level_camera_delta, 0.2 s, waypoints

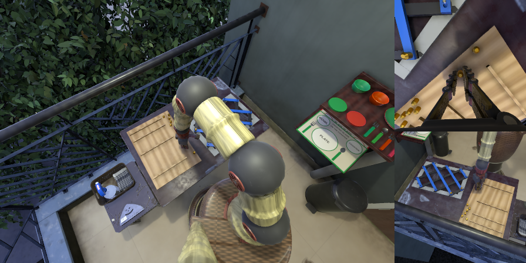R -76 1029 385, 0 100 0, -9 0 -100, 14. Base. Camera 1682, 0 90 43, 100 0 0

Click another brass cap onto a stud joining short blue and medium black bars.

R500485500500501500486 B500500500
